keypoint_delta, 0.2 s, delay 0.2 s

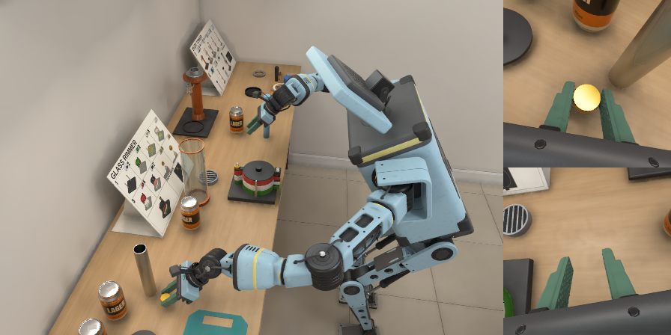R -6 1009 1502, -66 76 0, 1 1 100, 36. L -256 1110 743, -73 68 -9, -13 -1 99, 31. Base. Camera 1146, 0 63 78, 100 0 0

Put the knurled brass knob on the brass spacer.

R500500500 L548469546503501481493500541 B500500500
